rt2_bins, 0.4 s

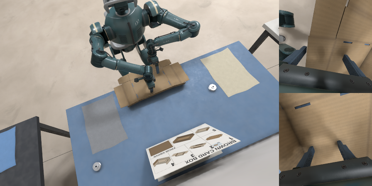R 471 -26 795, 0 0 -100, -100 4 0, 70. L 333 88 784, 37 -2 -93, 93 -4 38, 110. Base. Camera 945 -193 1776, -43 7 -90, 40 91 -11

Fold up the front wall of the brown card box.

0 128 128 128 128 128 128 94 133 127 135 128 128 128 1 128 128 128
